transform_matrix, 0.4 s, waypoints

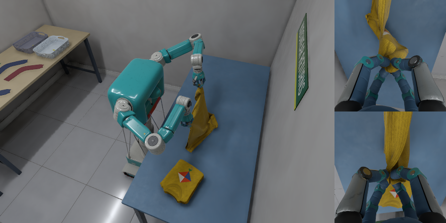R 414 -129 265, 12 6 -99, 71 -70 4, 5, tips 0 -9 120, 9 0 119, 0 9 120, -8 0 119. L 401 175 339, 17 0 -99, -71 -70 -12, 5, tips 0 10 120, 10 0 120, 0 -9 119, -8 0 120. Base. Camera 658 -967 1383, -27 60 -75, 93 37 -4
right matrix: 0.693 0.711 0.119 0.414 0.709 -0.702 0.064 -0.129 0.129 0.040 -0.991 0.265; gripper: 0.005; thumb: 0.000 -0.009 0.120; index: 0.009 0.000 0.119; middle: 0.000 0.009 0.120; ring: -0.008 0.000 0.119
left matrix: 0.687 -0.708 0.166 0.401 -0.718 -0.696 -0.001 0.175 0.116 -0.118 -0.986 0.339; gripper: 0.005; thumb: 0.000 0.010 0.120; index: 0.010 0.000 0.120; middle: 0.000 -0.009 0.119; ring: -0.008 0.000 0.120
base: 0.000 0.000 0.000

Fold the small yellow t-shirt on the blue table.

right matrix: 0.660 0.709 0.248 0.440 0.711 -0.696 0.096 -0.129 0.240 0.113 -0.964 0.340; gripper: 0.000; thumb: 0.000 0.012 0.103; index: -0.022 0.000 0.092; middle: 0.000 -0.023 0.091; ring: 0.022 0.000 0.091
left matrix: 0.660 -0.682 0.314 0.435 -0.719 -0.695 0.001 0.180 0.217 -0.227 -0.949 0.416; gripper: 0.000; thumb: 0.000 -0.013 0.102; index: -0.023 0.000 0.090; middle: 0.000 0.023 0.091; ring: 0.024 0.000 0.090
